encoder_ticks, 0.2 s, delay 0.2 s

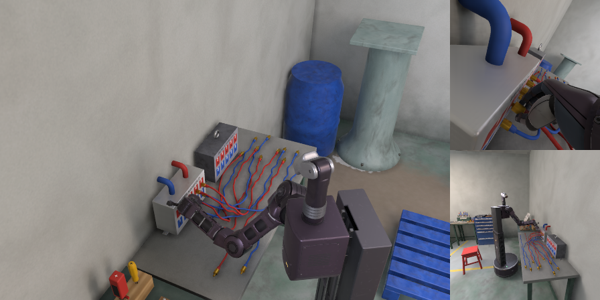R joints 32 2 46 79 -62 -72 77, 430 -515 113, 18 -28 -94, -46 -87 18, 10, tips 13 28 104, 19 53 105, 5 49 105, -9 36 48, -19 35 43. Torso joints 790. Base. Camera 367 852 1508, -6 -78 -62, -99 10 -3
2412,2066,2576,2946,1340,1228,2927,10,13,28,104,19,53,105,5,49,105,-9,36,48,-19,35,43,790,0,0,2048

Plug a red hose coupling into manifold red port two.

2450,2091,2561,2854,1321,1243,2975,0,21,73,70,16,27,92,4,26,90,-9,36,47,-19,35,43,790,0,0,2048
